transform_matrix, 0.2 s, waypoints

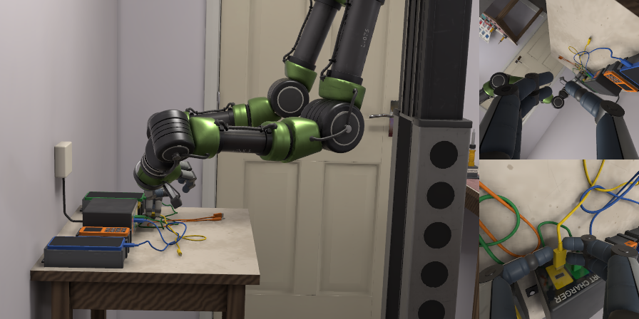R 546 -159 852, 4 47 -88, -7 88 47, 11, tips 0 -15 129, 12 12 130, -12 15 131. L 469 213 1016, -27 -86 -44, 85 1 -52, 17, tips 0 17 146, 12 -16 147, -12 -17 146. Base. Camera 393 1727 1347, -4 -98 -17, -100 3 3
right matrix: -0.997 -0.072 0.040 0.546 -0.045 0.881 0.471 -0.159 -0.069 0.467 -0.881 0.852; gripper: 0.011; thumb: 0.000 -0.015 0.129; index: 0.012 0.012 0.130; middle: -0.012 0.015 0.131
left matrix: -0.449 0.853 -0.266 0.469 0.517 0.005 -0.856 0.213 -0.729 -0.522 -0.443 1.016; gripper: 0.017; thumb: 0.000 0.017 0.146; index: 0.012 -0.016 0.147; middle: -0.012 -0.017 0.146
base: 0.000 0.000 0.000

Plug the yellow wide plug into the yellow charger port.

right matrix: -0.994 -0.104 0.045 0.554 -0.069 0.866 0.495 -0.160 -0.090 0.489 -0.868 0.852; gripper: 0.000; thumb: 0.000 -0.012 0.127; index: 0.012 0.011 0.129; middle: -0.012 0.011 0.129
left matrix: -0.449 0.853 -0.266 0.469 0.517 0.005 -0.856 0.214 -0.729 -0.522 -0.443 1.016; gripper: 0.016; index: 0.012 -0.016 0.146; middle: -0.012 -0.016 0.146
base: 0.000 -0.001 0.000
